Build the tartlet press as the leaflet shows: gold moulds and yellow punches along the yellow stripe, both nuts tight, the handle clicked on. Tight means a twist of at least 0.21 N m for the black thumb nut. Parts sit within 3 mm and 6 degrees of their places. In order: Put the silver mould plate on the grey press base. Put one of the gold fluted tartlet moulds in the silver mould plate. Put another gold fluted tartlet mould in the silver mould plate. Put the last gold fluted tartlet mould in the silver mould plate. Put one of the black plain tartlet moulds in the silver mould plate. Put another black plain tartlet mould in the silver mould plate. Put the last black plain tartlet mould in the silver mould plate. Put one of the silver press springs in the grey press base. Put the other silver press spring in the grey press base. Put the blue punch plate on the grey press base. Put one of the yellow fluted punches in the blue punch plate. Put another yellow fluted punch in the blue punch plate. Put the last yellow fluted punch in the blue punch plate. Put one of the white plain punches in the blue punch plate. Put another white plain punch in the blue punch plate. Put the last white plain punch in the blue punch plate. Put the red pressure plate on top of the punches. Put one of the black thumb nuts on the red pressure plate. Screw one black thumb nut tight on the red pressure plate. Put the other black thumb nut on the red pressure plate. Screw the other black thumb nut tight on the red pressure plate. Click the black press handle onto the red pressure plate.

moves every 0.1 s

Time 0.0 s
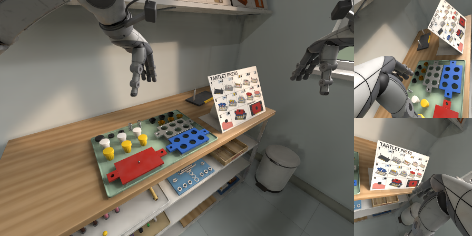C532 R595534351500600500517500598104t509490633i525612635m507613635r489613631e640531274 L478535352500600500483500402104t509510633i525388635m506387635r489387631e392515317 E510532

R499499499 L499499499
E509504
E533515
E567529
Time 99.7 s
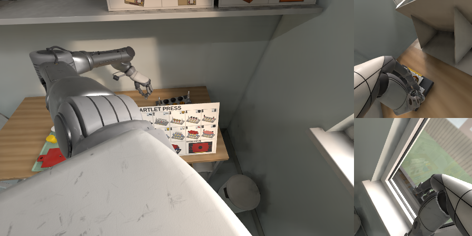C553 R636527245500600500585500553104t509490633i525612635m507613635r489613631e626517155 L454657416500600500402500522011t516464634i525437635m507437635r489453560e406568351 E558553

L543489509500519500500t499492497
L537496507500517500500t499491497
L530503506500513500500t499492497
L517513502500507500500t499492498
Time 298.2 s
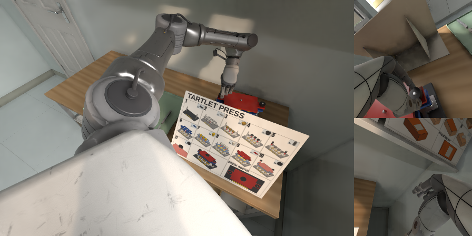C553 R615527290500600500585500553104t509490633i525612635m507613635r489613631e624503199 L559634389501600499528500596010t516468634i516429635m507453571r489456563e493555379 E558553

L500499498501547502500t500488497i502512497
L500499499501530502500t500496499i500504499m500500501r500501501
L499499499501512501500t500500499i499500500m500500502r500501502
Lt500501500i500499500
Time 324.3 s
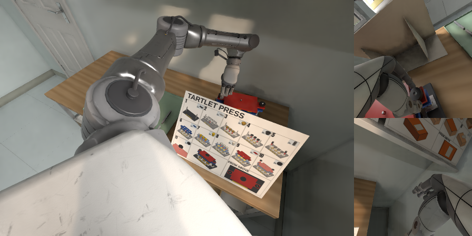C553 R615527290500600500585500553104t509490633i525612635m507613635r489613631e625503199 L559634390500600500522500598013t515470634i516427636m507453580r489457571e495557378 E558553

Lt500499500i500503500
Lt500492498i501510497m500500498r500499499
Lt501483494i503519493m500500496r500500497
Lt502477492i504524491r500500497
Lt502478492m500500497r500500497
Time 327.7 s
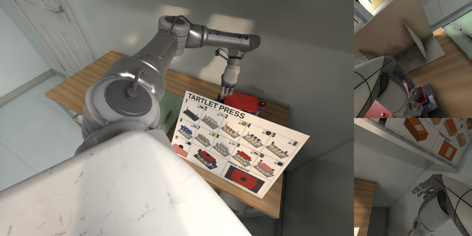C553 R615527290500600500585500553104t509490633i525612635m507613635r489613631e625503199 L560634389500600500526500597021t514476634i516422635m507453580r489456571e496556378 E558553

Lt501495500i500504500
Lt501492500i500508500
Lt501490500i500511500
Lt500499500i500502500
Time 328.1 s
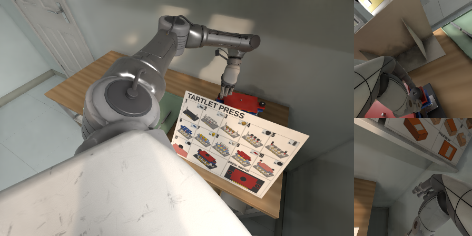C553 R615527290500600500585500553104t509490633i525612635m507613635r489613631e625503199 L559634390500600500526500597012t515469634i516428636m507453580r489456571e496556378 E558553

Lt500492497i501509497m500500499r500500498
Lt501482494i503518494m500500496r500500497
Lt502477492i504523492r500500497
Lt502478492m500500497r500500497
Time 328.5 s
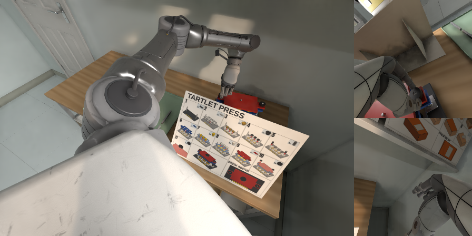C553 R615527290500600500585500553104t509490633i525612635m507613635r489613631e624503199 L559634389500600500526501597010t516467633i517429635m507453576r489456569e496556378 E558553

Lt502477492i504524491m500500497r500500497
Lt502477492m500500497r500500497
L499498498501507500500t502477492m500500497r500500497
L499498498501514500500t502477492m500500497r500499497
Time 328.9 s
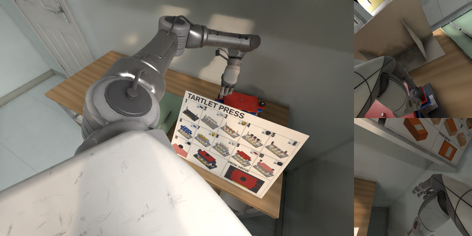C553 R615527290500600500585500553104t509490633i525612635m507613635r489613631e625503199 L559634389500600500529500596010t516467633i518429635m507453573r489456565e496557378 E558553

L499498499500517500500t502477492m500500497r500499497
L499498499500517500500t502477492m500500497r500499497
L499498498500518500500t502477492m500499497
L499498498500517500500t502478492r500499499
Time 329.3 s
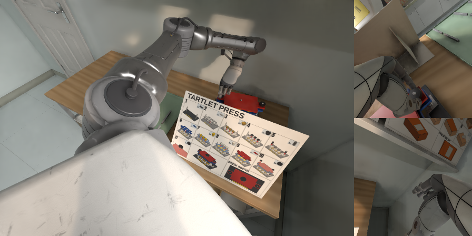C553 R615527290500600500585500553104t509490633i525612635m507613635r489613631e624503199 L559634390500600500551500586010t516467633i517429635m507452569r489455561e500557377 E558553

L500498498501512500500t502478493i503524492r499498499
Lt502477493
Lt502478492
Lt502478492
Lt502478492
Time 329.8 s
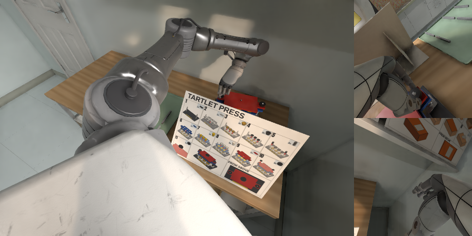C553 R615527290500600500585500553104t509490633i525612635m507613635r489613631e625503199 L559634390500600500559500581011t516467634i516428635m507452568r488453560e501558377 E558553

L500499497500501500500t502478492
Lt502478492
Lt502478492i505526491
L499498498500500500500t502478492
Lt502478492
Lt502478492i504525491
Lt502478492
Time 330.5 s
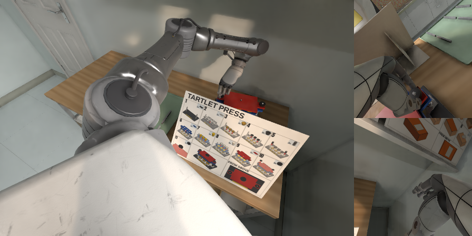C553 R615527290500600500585500553104t509490633i525612635m507613635r489613631e624503199 L559634390500600500558500582011t516467634i517428635m507452568r488453560e501558377 E558553

L499498498500500500500t502478492
Lt502478492i504526491
Lt502478492
Lt502478492
Lt501479493i504524492
Lt501490497i502512497
Lt500500499i500500501
Lt500501500i500499500
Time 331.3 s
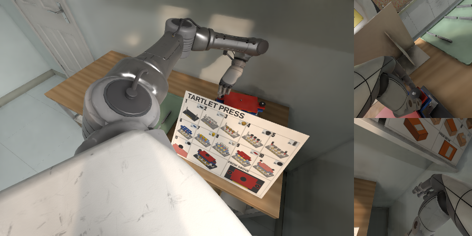C553 R615527290500600500585500553104t509490633i525612635m507613635r489613631e624503199 L559634390500600499557501582012t516468633i516427636m507452568r488453560e501558377 E558553

hold
Lt500500501i500500499
Lt500501500i500499500
Lt499505500i500495500m500500501r500501501
Lt499507499m500501506r500502505
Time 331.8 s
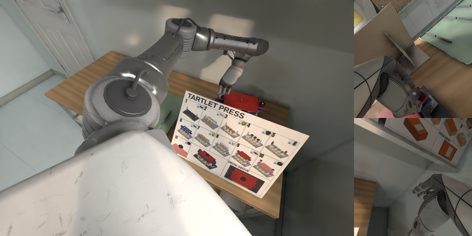C553 R615527290500600500585500553104t509490633i525612635m507613635r489613631e625503199 L559634390500600500558500582019t515472634i516423635m507452569r488454561e501558377 E558553

Lt499505500i500498500m500502508r501503507
Lm500501508r501502507
Lm500500503r500501506
Lm500500502r500500504
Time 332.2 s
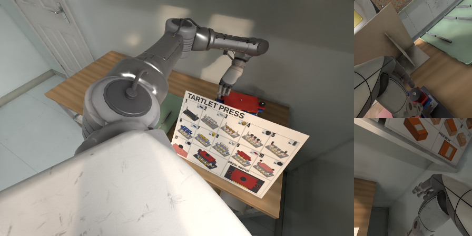C553 R615527290500600500585500553104t509490633i525612635m507613635r489613631e625503199 L559634390500600500558500582022t514476634i516422635m507454577r489457569e501558377 E558553

Lm500500502
hold
Lm500499502
L500497498500501500500m500499502
L499493498501502500500
L499492498501502500500
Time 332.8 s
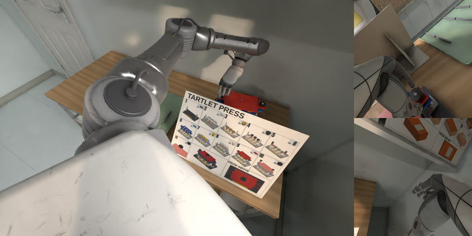C553 R615527290500600500585500553104t509490633i525612635m507613635r489613631e624503199 L559633390500600500559500581023t514476634i516422635m507453580r489456571e501557377 E558553

hold
hold
hold
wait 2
L500499498
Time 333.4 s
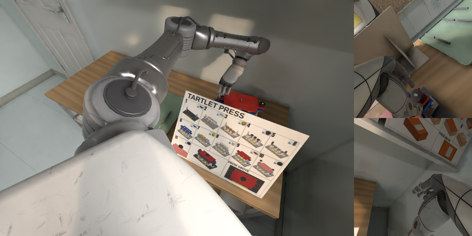C553 R615527290500600500585500553104t509490633i525612635m507613635r489613631e624503199 L559632390500600500560500580023t514476634i516422635m507453580r489456571e501557377 E558553

L501499498
hold
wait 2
Lt500501501i501499501m500500502
Lt498509502i501490502m499499514
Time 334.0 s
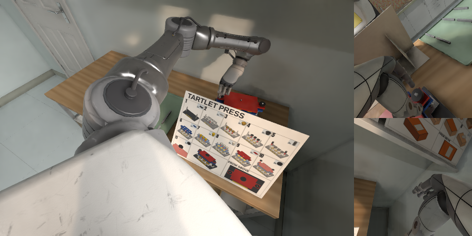C553 R615527290500600500585500553104t509490633i525612635m507613635r489613631e625503199 L559632390500600500560500580024t514477635i516420636m507453582r489456571e501557377 E558553

Lt496521502i503481502m498487536
Lt496528499i506474499m497459549
Lt497523496i508478497m499444536
Lt498513497i506486498m502451516
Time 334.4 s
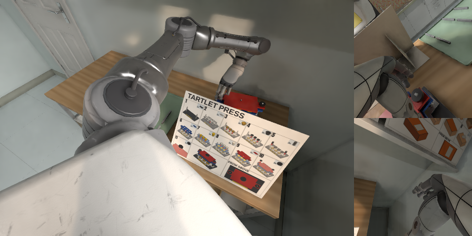C553 R615527290500600500585500553104t509490633i525612635m507613635r489613631e625503199 L559632390500600500560500580084t509505635i522394636m504415633r489456571e501557377 E558553

Lm503473502
hold
Lt500498500m500499499
L494495501500497500500t501494501i500503500m500505500
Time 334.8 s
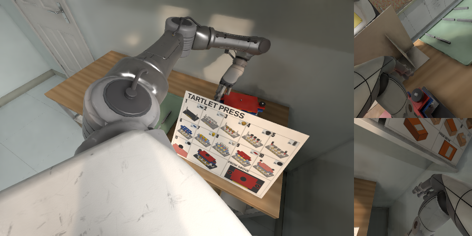C553 R615527290500600500585500553104t509490633i525612635m507613635r489613631e624503199 L559632390500600500559500580103t509508633i525389635m507389635r489456571e501557377 E558553

L485491504500493500500t501492500i500506500m500508500
L474492509500488500500t502490500i500508499m500510500
L464497513500484500500t502490500i501507499m500510500
L460502515500481500500t502490500i501507499m500511500
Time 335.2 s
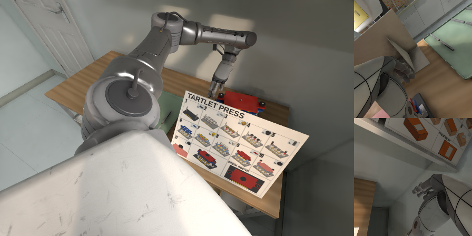C553 R615527290500600500585500553104t509490633i525612635m507613635r489613631e624503199 L550630394499600500546500589082t511497634i525399635m507400635r489456571e490554379 E558553

L460503515500480500500t502490500i500508500m500511500
L460503515499480500500t501495500i500510500m500505500e467492502
L460503515500481499500t501495500i500506500m500505500
L460503515500481500500t501496500i500505500m500504500
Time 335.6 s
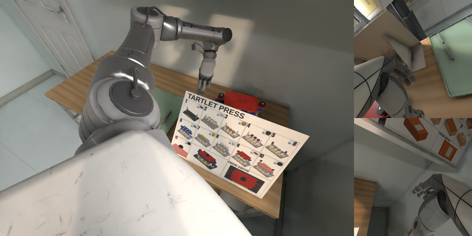C553 R616528290500600500585500553104t509490633i525612635m507613635r489613631e625503199 L531632401500600500515500599061t512488634i526410635m507411635r489456571e474551380 E558553

L460503514500481500500t500497500i500502500m500502500
L459503515500481500500t501489499i499506500m500505499r500500498
L459503515500481500500t500500501i500501500m500501500r500500501
L461503515500480500500t500493500i500505500m500504500r500500499
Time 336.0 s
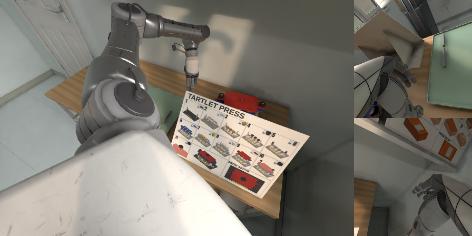C553 R616528290500600500585500553104t509490633i525612635m507613635r489613631e625503199 L516634407499600500491500600050t513481634i525414635m507415635r489456570e461548379 E558553

L461503515500480499500t499504500i500499500m500498500r500500501
L460503515500481500500i500499500m500498500
L460503515500481500500
L462503514500481500500
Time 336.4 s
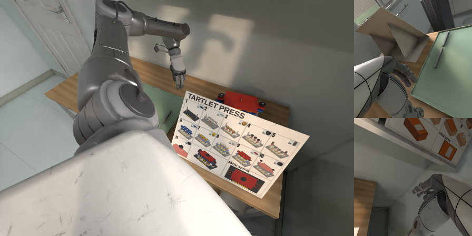C553 R616528290500600500585500553104t509490633i525612635m507613635r489613631e625503199 L500636414500600499462500593055t513484634i525414635m507413635r489456571e450546377 E558553

L463503514501481500500e487494496
L464503513501481500500
L464502513500480500500
L465503512500480500500
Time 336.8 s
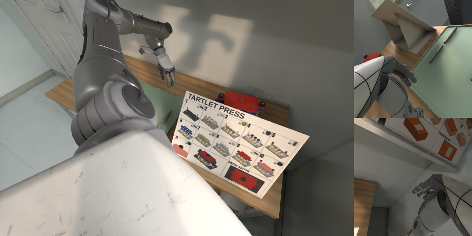C553 R616528290500600500585500553104t509490633i525612635m507613635r489613631e625503199 L485638421500600500438500578055t513485634i525413635m507413635r489456571e444543375 E558553

L466502513500481500500
L467502512500481500500
L468502512501481500500
L469502511501481500500
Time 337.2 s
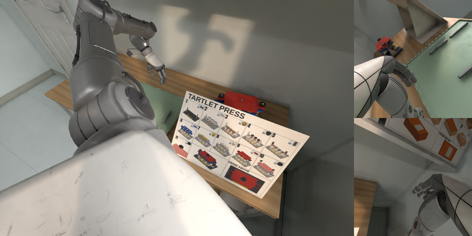C553 R616528290500600500585500553104t509490633i525612635m507613635r489613631e625503199 L470639427500600500416500555055t513485634i525413635m507413635r489456571e439543373 E558553

L470502511501481500500
L471502510500480500500e488509496
L472502510500480500500e486510494
L472502509500481500500e487510495
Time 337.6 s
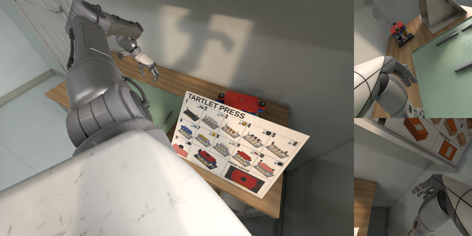C553 R616528290500600500585500553104t509490633i525612635m507613635r489613631e625503199 L457641432500600499404500528055t513485634i525413635m507413635r489456571e434545371 E558553

L474502509501481500500e488507495
L475502508501481500500e487507495
L475501508501481500500e485507493
L476501508500480500500e487507494
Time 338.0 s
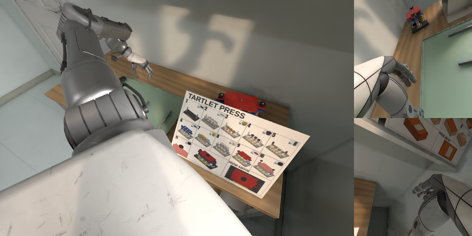C553 R616528290500600500585500553104t509490633i525612635m507613635r489613631e625503199 L447642437500600499400500500055t513485634i525413635m507413635r489456571e428547368 E558553

L477501508500480500500e488506494
L478502507501481500500e486505492
L478501507501481501500e485504492
L480501506501481501500e488500491
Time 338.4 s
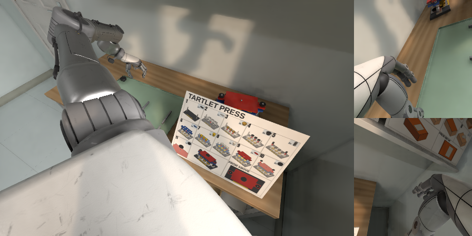C553 R616528290500600500585500553104t509490633i525612635m507613635r489613631e626503199 L438643441500600499404500472055t513485634i525413635m507413635r489456571e422548364 E558553

L481500506501481500500e490500494
L482500506501480500500e490499494
L483501506501480500500e491499495
L483501505501481500500e492498494
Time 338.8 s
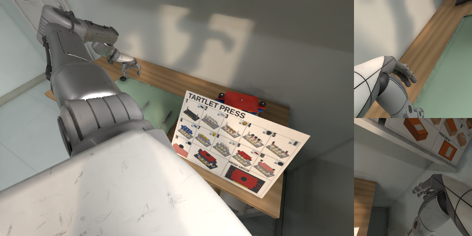C553 R616527290500600500585500553104t509490633i525612635m507613635r489613631e626503199 L431643443500600499414500449055t513485634i525413635m507413635r489456571e418547362 E558553

L483501505501481500500e493498494
L482501505500481500500e494500495
L483500505500481500500e494499494
L483500505501480500500e494498496
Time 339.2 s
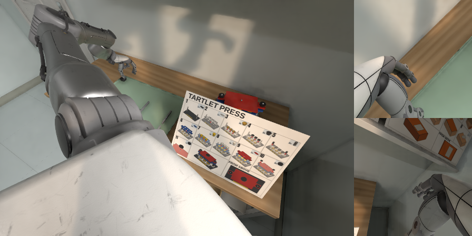C553 R616527290500600500585500553104t509490633i525612635m507613635r489613631e626503199 L423645447501600499435500424055t513485634i525413635m507413635r489456571e415545359 E558553

L483501505501480501500e494499496
L483500505500481501500e497499498
L483501505500481500500e499500499
L483501505501481500500e501498500
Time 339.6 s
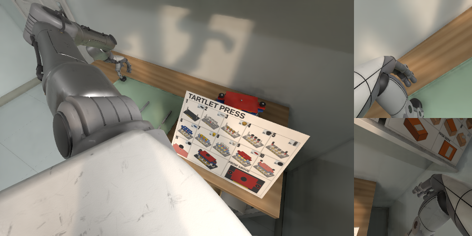C553 R616528290500600500585500553104t509490633i525612635m507613635r489613631e626503199 L416646450501600499459499409055t513485634i525413635m507413635r489456571e413545358 E558553

L483503505501481501500e504498502
L485505504501482501500e506500505
L488508504501485501500
L492507502500491501500
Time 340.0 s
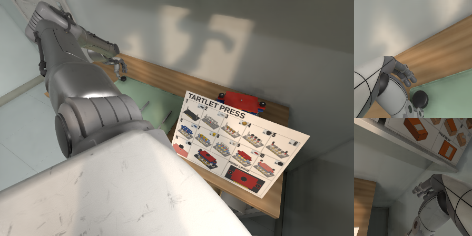C553 R616527290500600500585500553104t509490633i525612635m507613635r489613631e626503199 L410649452500600500481500402055t513485634i525413635m507413635r489456571e415544359 E558553

L496502500
hold
L499499497501500500500
hold
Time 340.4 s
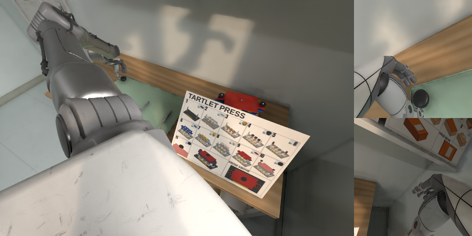C553 R616527290500600500585500553104t509490633i525612635m507613635r489613631e626503199 L410649452500600500483500401055t513485634i525413635m507413635r489456571e416545360 E558553

hold
hold
L500503499
L500507499t500498500i500502500m500501500
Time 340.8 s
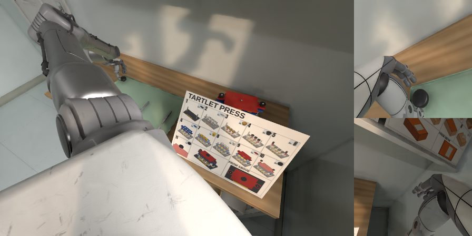C553 R616527290500600500585500553104t509490633i525612635m507613635r489613631e626503199 L410651452500600500483500401055t513485634i525413635m507413635r489456571e416546360 E558553

L500512498t501495500i500505500m500505500
L500514498t501492500i500508500m500508500
L500510498t502490500i500510500m500510500
Lt502490500i500510500m500510500
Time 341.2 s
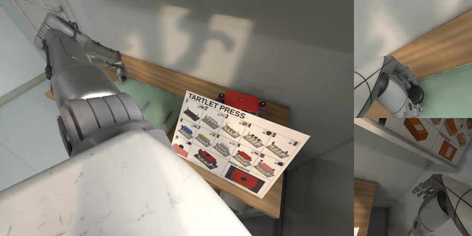C553 R616527290500600500585500553104t509490633i525612635m507613635r489613631e626503199 L410656452500600500483500402039t514477634i525422635m507421635r489456571e416551360 E558553

Lt500495500i500503500m500502500r500500499
Lt501485497i499505499m500505498r500500497
L501497498t502474493i499510497m500510496
L508489497500503500500t502474492i499512496m500512495r500500497
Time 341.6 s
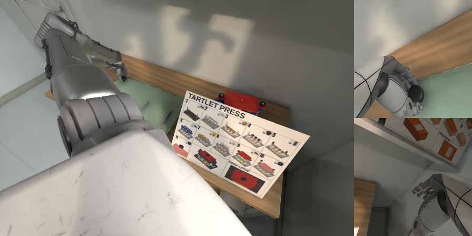C553 R616527290500600500585500553104t509490633i525612635m507613635r489613631e626503199 L411655452500600500482500402034t515474634i526424635m507423635r489456568e416550360 E558553

L517480496500506500500t502473492i498516496m499515495r500500497
L533480494500512500500t502473492r500500497
L546485492500517500500t502473492r500500497
L552488491500520500500t502472491i498514496r500499497
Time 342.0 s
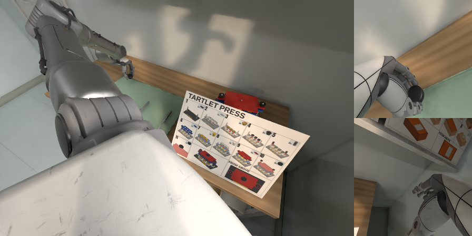C553 R616527290500600500585500553104t509490633i525612635m507613635r489613631e626503199 L426648450499600500464500407034t515474634i525425635m506424635r489456564e416542360 E558553

L554489491500520499500t502472491r500499497
L555490490500520499500t502472491r500499497
L555489488500520500500t502472491r500499498e508495506
L556488486500518500500t502473491
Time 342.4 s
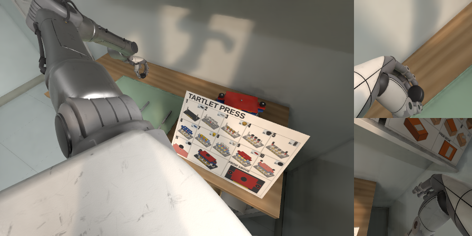C553 R616528290500600500585500553104t509490633i525612635m507613635r489613631e626503199 L449645446499600501439500421033t515474634i525425635m506424635r489455561e419538361 E558553

L556487483499517499500t502473491r500499499
L555488481499516499500t502473491
L553488480500515499500t502473492
L553488479500513499500t502473492
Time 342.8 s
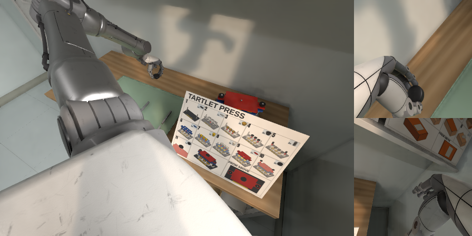C553 R616528290500600500585500553104t509490633i525612635m507613635r489613631e625503199 L469641440499600500424500435034t515474634i525425635m506424635r489454560e423533363 E558553

L553489477500513499500t501473492
L553488476500512499500t501472492
L552489476500512499500t501472492
L552489475500511499500t501472492
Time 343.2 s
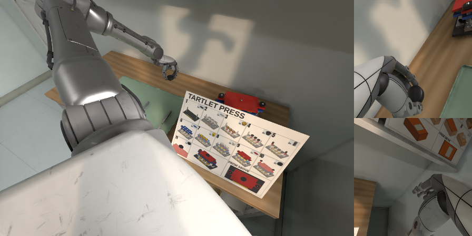C553 R616528290500600500585500553104t509490633i525612635m507613635r489613631e625503199 L493636429499600500413500451034t515474634i525425635m506424635r489454560e426531365 E558553

L551490474500511499500t501472492
L551489473500510500500t501472491
L551489473500510499500t501472491
L551489472500510499500t501472491
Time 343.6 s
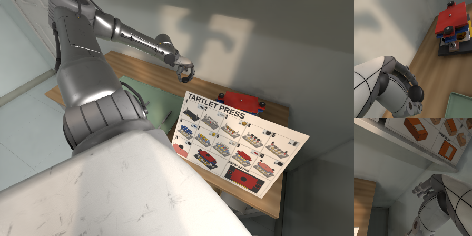C553 R616528290500600500585500553104t509490633i525612635m507613635r489613631e625503199 L515632418500600500407500465034t515474634i525425635m506424635r489454560e427537367 E558553

L551489472500510499500t501472491
L550488472500509499500t501472491
L550489472500509499500t501472492m501514496
L550489472500509500500t501472492
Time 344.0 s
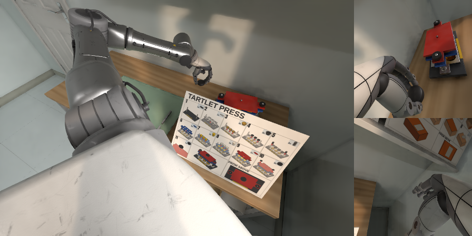C553 R616528290500600500585500553104t509490633i525612635m507613635r489613631e625503199 L534629409500600500403500476034t515474634i525425635m506424635r489454560e432549370 E558553

L550489472500509500500t500472491
L550488472500509499500t500472491
L550489471500510499500t500472491
L550489472500510499500t500472491
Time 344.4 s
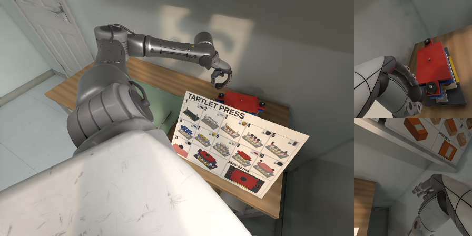C553 R616528290500600500585500553104t509490633i525612635m507613635r489613631e625503199 L558624396500600500400500491034t515474634i526425635m507424635r489454560e445562375 E558553

L550489472500509499500t500472491
L550488472500509499500t500472491
L548490473500509500500t500472491
L541496477500507500500t500472491
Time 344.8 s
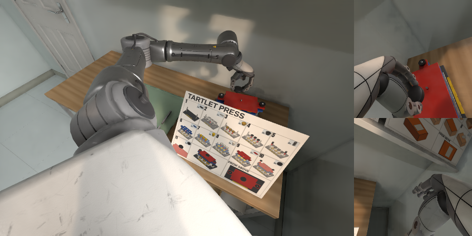C553 R616528290500600500585500553104t509490633i525612635m507613635r489613631e625503199 L578621385500600500400500504034t515474634i526425635m507424635r489454560e463570377 E558553

L530503482500505499500t500472491
L515503489500503499500t500472491
Lt500472491
Lt500472491
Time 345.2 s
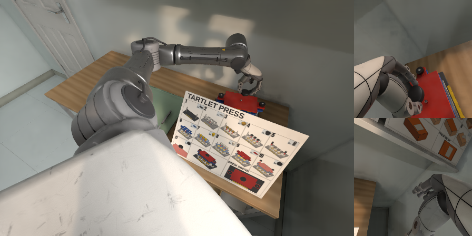C553 R615528290500600500585500553104t509490633i525612635m507613635r489613631e624503199 L584622382500600500400500508034t515474634i526425635m507424635r489454560e471573377 E558553

Lt500472491i498514497
L500500499t500472491
L500509498t500472491
L498518497501500500500t500472491
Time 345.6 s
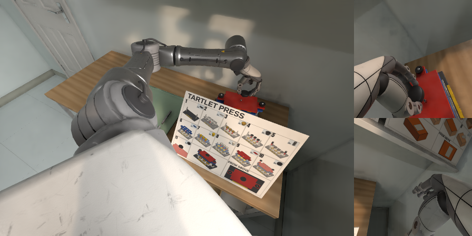C553 R616528290500600500585500553104t509490633i525612635m507613635r489613631e625503199 L584624382500600499400500508034t515474634i526425636m507424635r489454560e471574377 E558553

L498520498t500472491i498514496
L498516499t500472491
L499513499t500472491m499514495
L499511498t500472491
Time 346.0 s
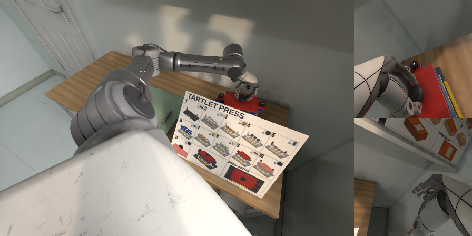C553 R615528290500600500585500553104t509490633i525612635m507613635r489613631e625503199 L584632381500600500400500508033t515474634i526425635m507424635r489454560e471578376 E558553

L500507498t500472491
Lt500472491
L500504500t500472491
Lt500472491
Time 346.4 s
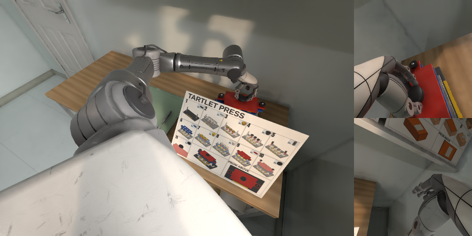C553 R616528291500600500585500553104t509490633i525612635m507613635r489613631e625503200 L584632382500600500400500508033t514475634i526426635m506424635r489454560e471579376 E558553

L499503500t500472491i498513497
L499500500t500472491
L499497500t500472492
L500496500t500472491
Lt500472491
